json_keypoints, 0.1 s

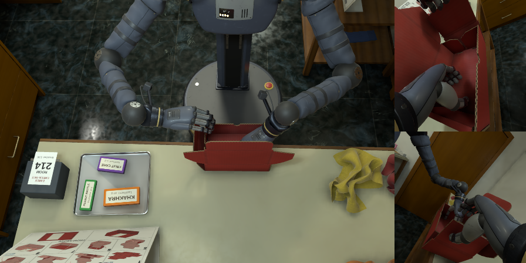R 492 -87 147, -2 59 -80, -3 80 60, 62, tips 15 3 124, 21 79 126, 4 80 125, -13 80 122, -28 82 109. L 521 68 17, -1 -1 -100, -53 85 0, 48, tips 15 -17 123, 21 -83 125, 4 -77 124, -13 -80 122, -28 -82 109. Base. Camera 1015 6 1218, -42 -9 -90, -7 100 -7
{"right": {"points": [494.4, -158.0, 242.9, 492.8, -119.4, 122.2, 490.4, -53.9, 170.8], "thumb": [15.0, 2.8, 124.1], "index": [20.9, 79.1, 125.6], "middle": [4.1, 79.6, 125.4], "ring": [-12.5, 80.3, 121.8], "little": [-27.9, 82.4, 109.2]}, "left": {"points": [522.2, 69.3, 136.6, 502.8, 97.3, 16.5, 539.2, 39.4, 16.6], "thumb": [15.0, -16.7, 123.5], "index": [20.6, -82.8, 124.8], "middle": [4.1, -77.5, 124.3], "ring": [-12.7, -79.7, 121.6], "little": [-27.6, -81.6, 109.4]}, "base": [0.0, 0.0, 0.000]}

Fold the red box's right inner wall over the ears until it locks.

{"right": {"points": [495.4, -120.0, 242.9, 494.0, -80.2, 123.8, 491.8, -20.3, 166.7], "thumb": [15.0, 11.8, 125.1], "index": [20.9, 79.3, 125.7], "middle": [4.1, 79.8, 125.5], "ring": [-12.6, 80.1, 121.7], "little": [-27.8, 82.3, 109.2]}, "left": {"points": [522.7, 69.5, 120.6, 505.4, 93.0, 1.2, 533.3, 48.3, 0.0], "thumb": [15.0, -19.7, 124.5], "index": [20.7, -78.7, 125.2], "middle": [4.1, -78.5, 125.3], "ring": [-12.7, -79.4, 121.1], "little": [-28.0, -81.5, 109.3]}}
